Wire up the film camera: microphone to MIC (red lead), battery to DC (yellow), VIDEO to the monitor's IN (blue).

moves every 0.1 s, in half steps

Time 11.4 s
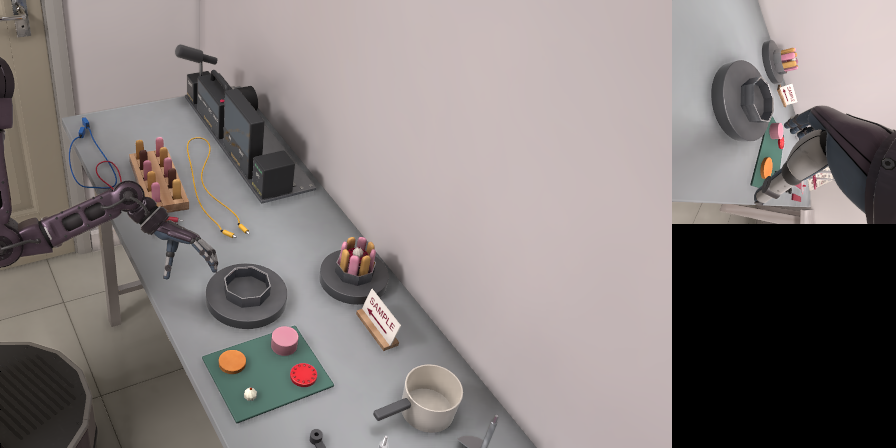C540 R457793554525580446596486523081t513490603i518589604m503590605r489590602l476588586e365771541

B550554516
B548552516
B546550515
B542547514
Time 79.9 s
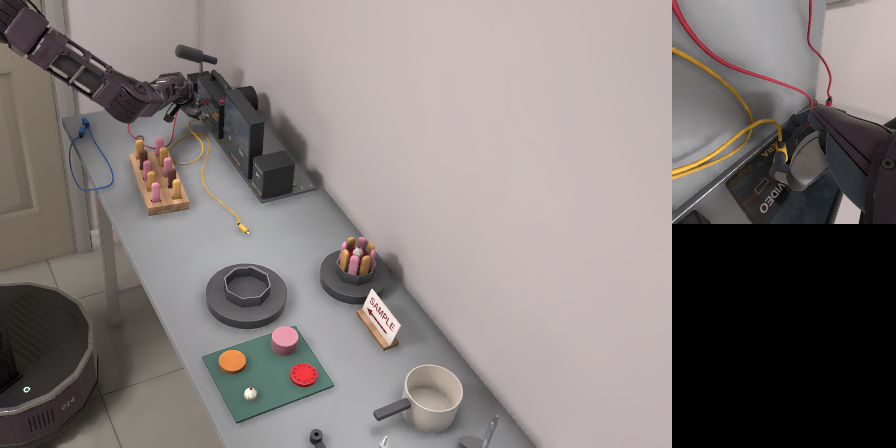C540 R441811723572567519448534578002t515527590i519547592m505538553r491536546l481536542e408748639

R506500505
R508500506
R508500506
hold
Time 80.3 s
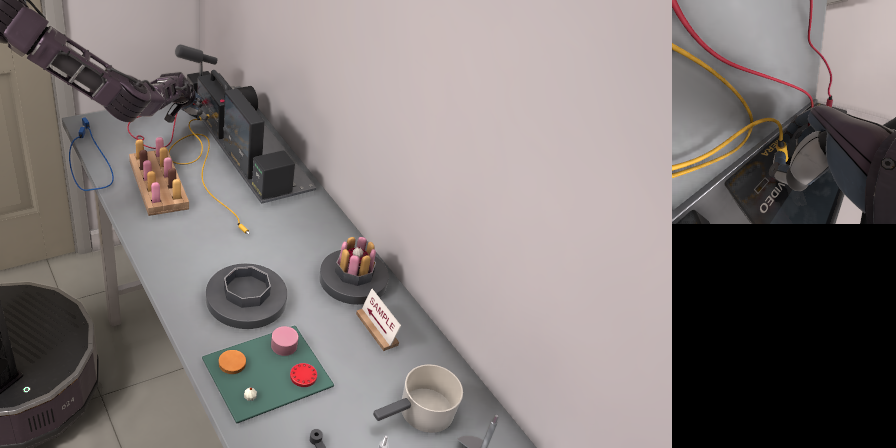C540 R442811723572567519448534578003t516527590i518547592m505538553r491536546l481536542e408747639

R506498505
hold
hold
R502498501t500506498i499494497
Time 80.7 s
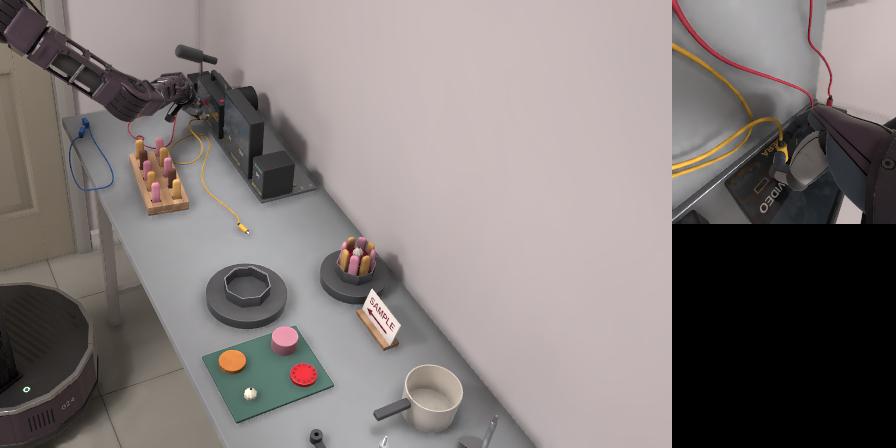C540 R442811723572567519448534578003t516527590i518547592m505538553r491536546l481536542e408747640

R498500499t499500500i500499500
R496500498t500498500i500502500
Rt500495500i501504500
Rt500494500i500508500m500499502r500500501l500499502
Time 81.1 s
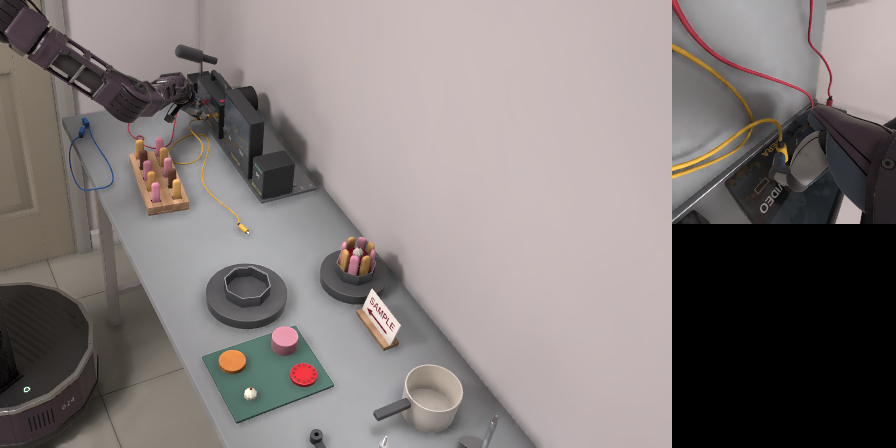C540 R442811723572567519448534578006t516525590i518549592m505538553r491536546l481536542e408747639

R497500496t499495500i498508500m500500505r500498505
R495498497t499500500i497505500m500500505r500499504l500499503
Rm500500505r500499506l501498504
Ri499499500m500500505r500499504l501499503
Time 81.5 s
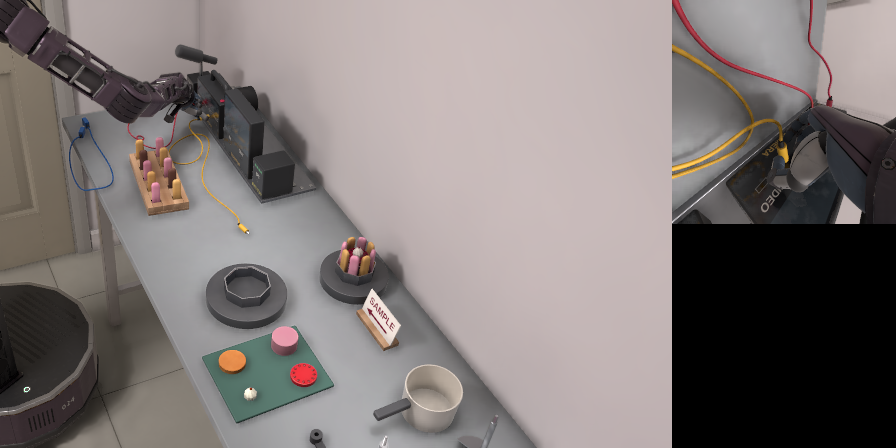C540 R441811723572567519448534578012t515522590i515556592m505537558r491535551l481534546e408747638

Rm500499504r500499504
Rr500500502l500500501
Rm500500501r500500502l500500501
Rr500500501l500500501
R495500497l500500501
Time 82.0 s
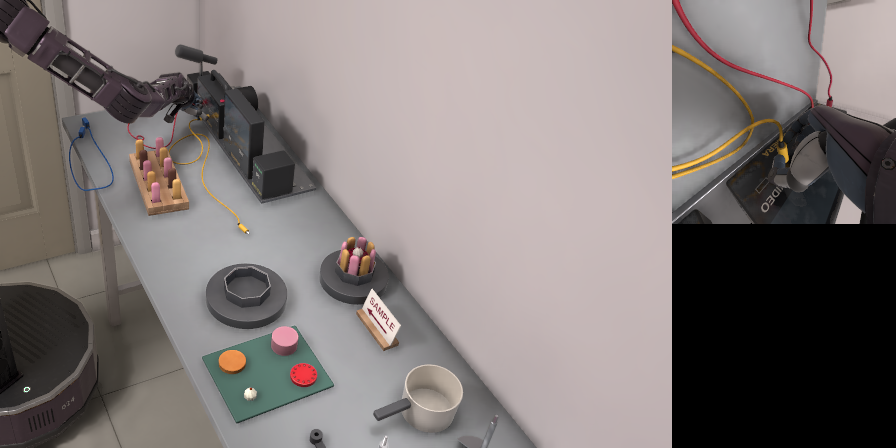C540 R441811723572567519448534578010t515523590i515555592m505537562r492534555l482533548e408747638

R485502494l500500501
R481504492
R484502496
R490502497
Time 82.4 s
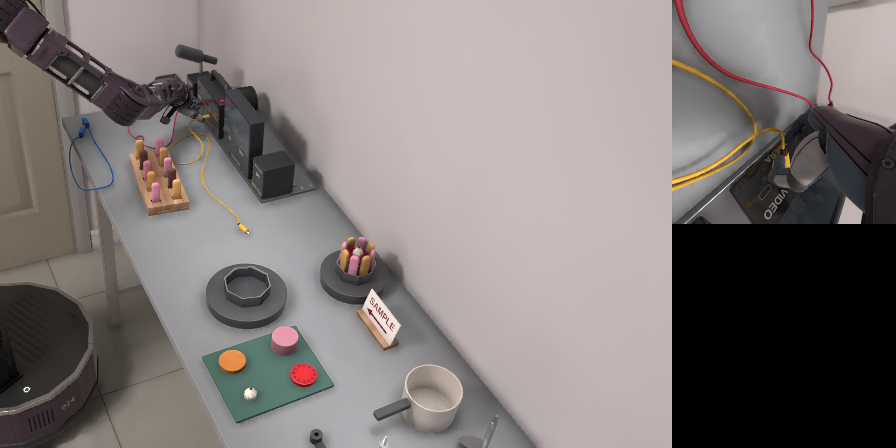C540 R439812721572567519448534578010t515523590i515555592m505537562r492534555l482533549e408748637

Rl501500501
hold
R497498501
Rt500505500i500495500l500499500
hold
R497498501i500495500
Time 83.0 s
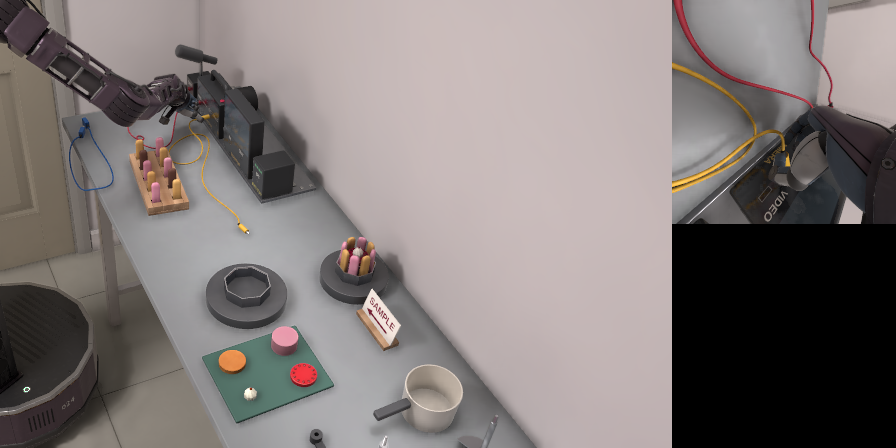C540 R439812721572567519448534578006t515526590i515552592m505537562r492534555l482533550e407749636

Rt500498500i501495500
Ri501495500
Ri501495500
Ri500495499
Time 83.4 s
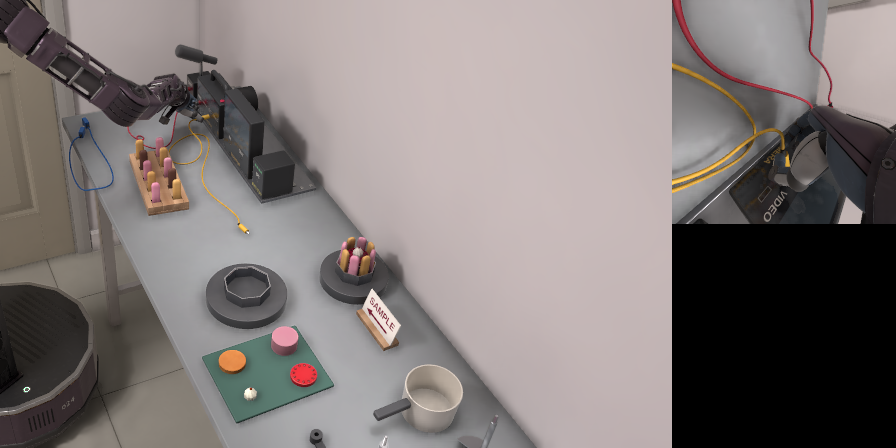C540 R439812722572567519448534578005t515524590i516547592m505537562r492534555l482532550e407749636

Rt500501500i500499499
Rt500505499i500497498m500500499r500500499l500501499
Rt500505500i501496499m500500501r500501500l500501500
Rt500499500m500500501r500500501
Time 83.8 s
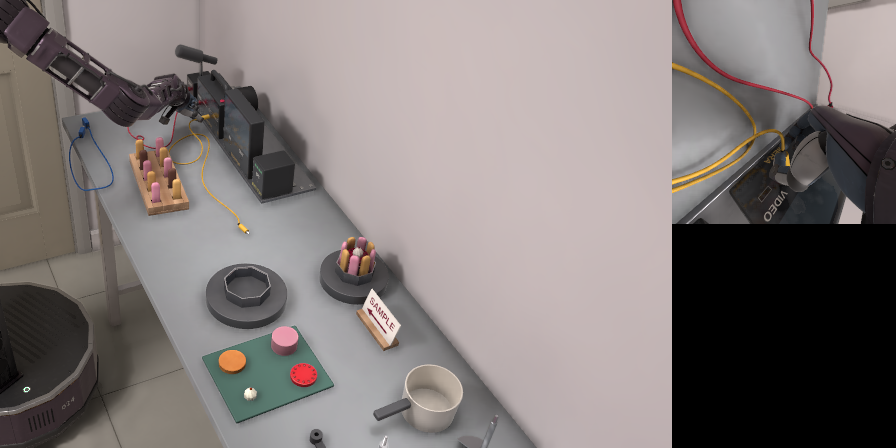C540 R439812721572567519448534578002t515526591i516544592m505537562r492534555l482533549e407749636

Rt500499500m500500501r500500501l500500501
Ri501495499
Rt500503499i500499499
Rt500506498i500497498m500500498r500500498l501500499
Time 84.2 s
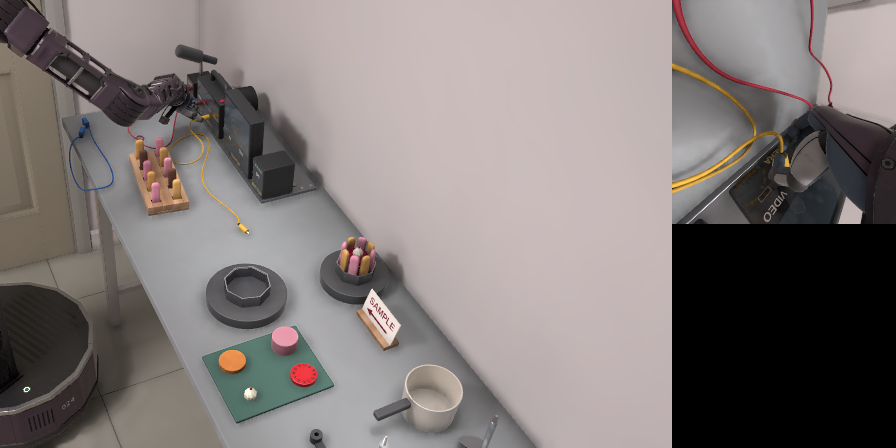C540 R438812722572567519448534578002t515525591i517542592m505537563r492534556l482533550e407749636

Rm500500497l501500498
R499498502r500500497
R497496505m500500497l500500498
R498496508m500500497r500500498l500500498
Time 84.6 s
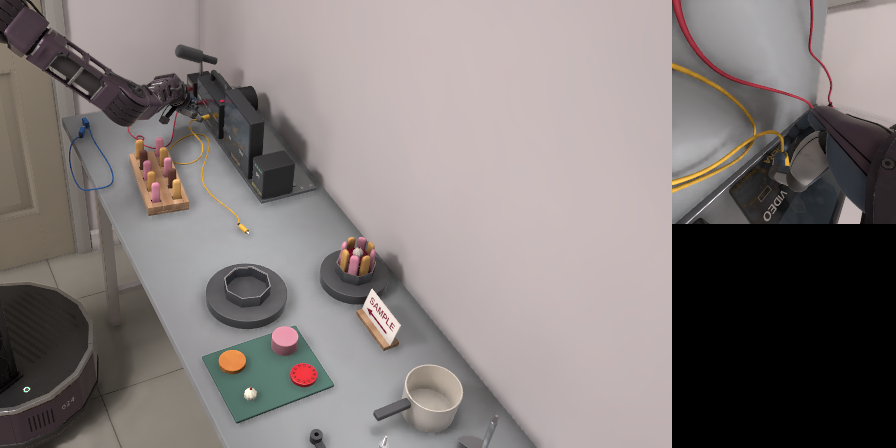C540 R438812722572567519448534578001t516526591i516542591m506537559r492534553l482533548e407749637

R502496510t499506498i501496498r500500498l500500498
R507498508i501495498m500500497r500500498l500500498
R509498509t499507497i501495497r500500498
R511500508t499508497i501494497m500500497r500500498l500501498
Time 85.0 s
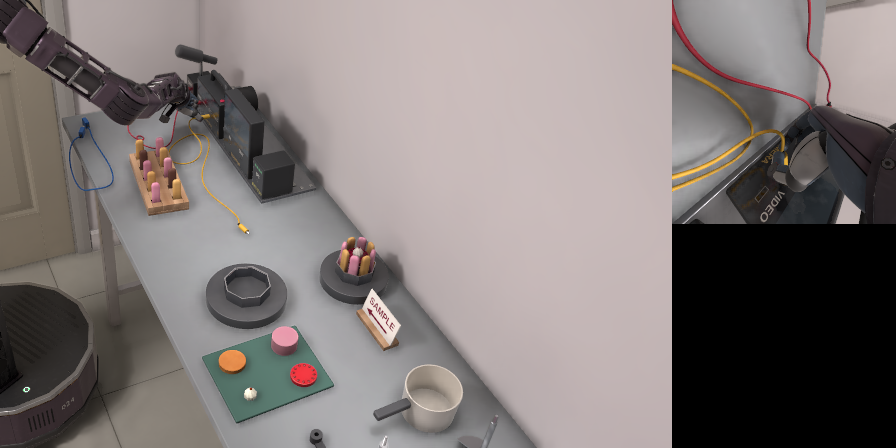C540 R439812722572567519448534578001t517526590i517542591m506537556r492534551l482533546e407748638

R513500509r500500498
R515500510t498509497i501494497m500500498r500501498l500501498
R515498510m500501498r500501498
hold
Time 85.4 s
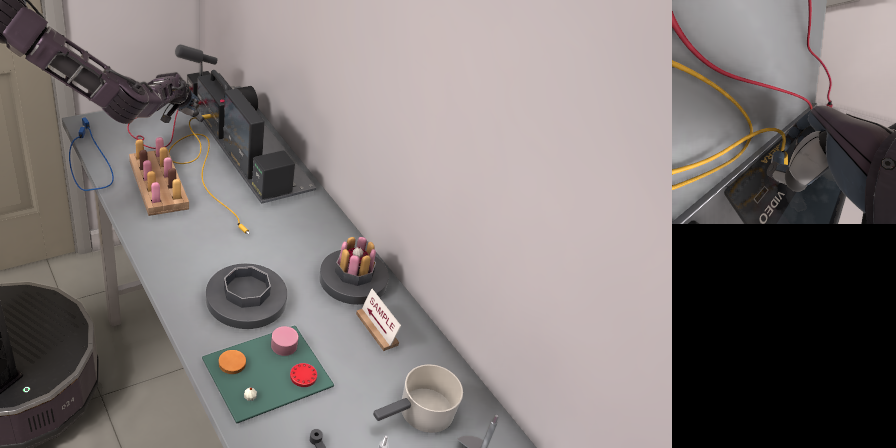C540 R439812723572567519448534578001t518526590i516542590m506537553r492534548l482534544e407748639

R516498508r500501499l500501499
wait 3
R518496509r499501499
R519496510
hold
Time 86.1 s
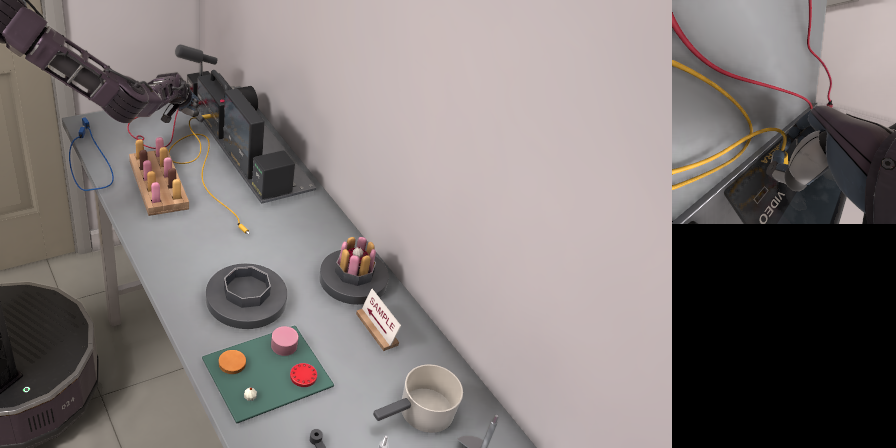C540 R439812723572567519448534578001t518527590i516542590m506538553r491536547l482535543e407748639

hold
R511498506
R504498502
R496498498
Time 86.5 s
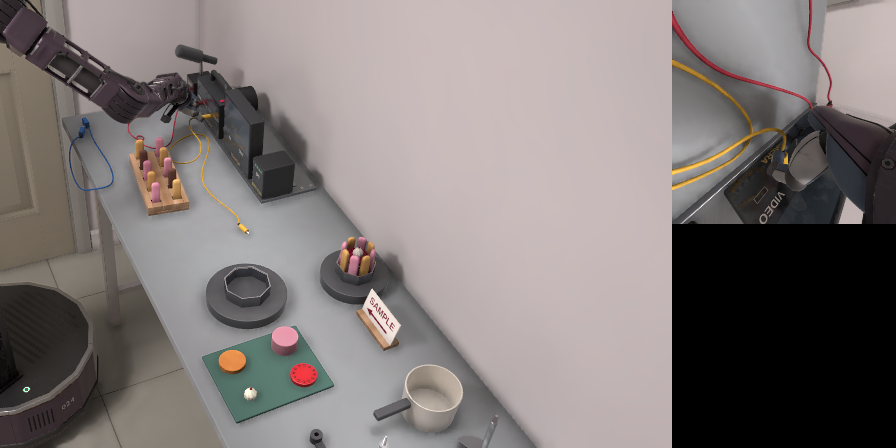C540 R439812723572567519448534578001t518527590i516542590m506538553r491536547l481535543e407748639

R493500496
R493500496
hold
Ri501493496
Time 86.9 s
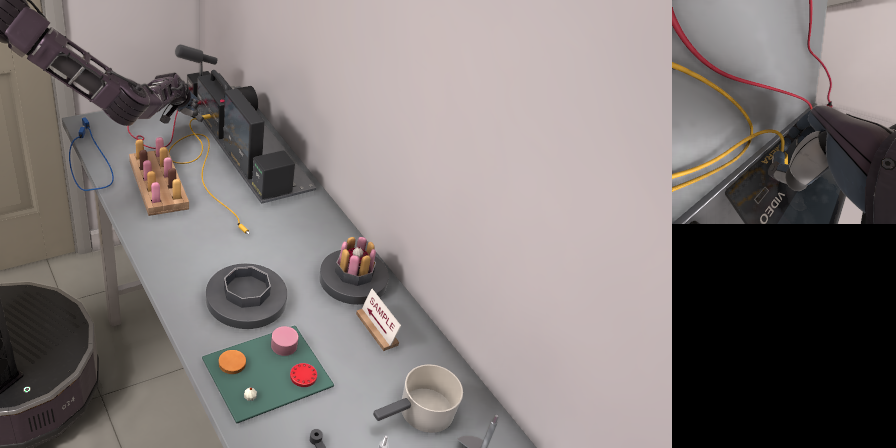C540 R439812723572567519448534578001t517527591i516542591m506538553r491536547l481535543e407749638

hold
hold
R494498499i500494496m500500501
Rt498504498i498499498m500499504r501498502l501499503
